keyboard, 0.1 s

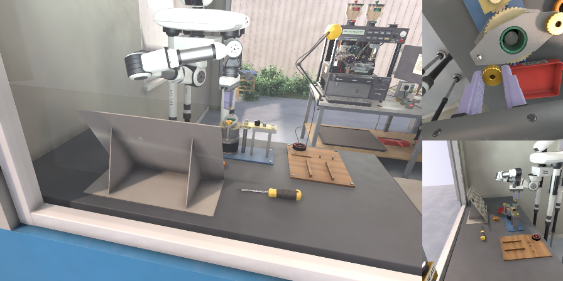R 85 323 1030, 0 100 0, -42 0 -91, 25. Base. Camera 517, 2 43 90, 100 -4 0

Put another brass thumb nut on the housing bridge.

> d4 f3 w2 q3 x16
